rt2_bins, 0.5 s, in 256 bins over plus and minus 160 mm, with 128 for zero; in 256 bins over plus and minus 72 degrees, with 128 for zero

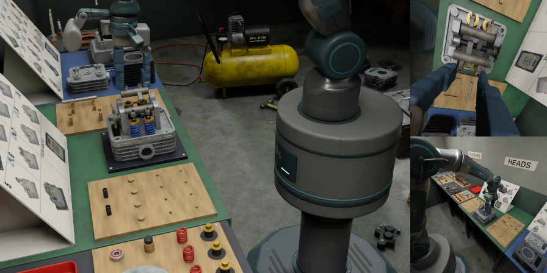R 580 -41 143, 13 0 -99, 99 1 13, 44. Base. Camera 668 1071 635, -22 -83 -51, -96 27 -4

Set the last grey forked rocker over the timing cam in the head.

0 128 127 123 128 128 128 154 128 128 128
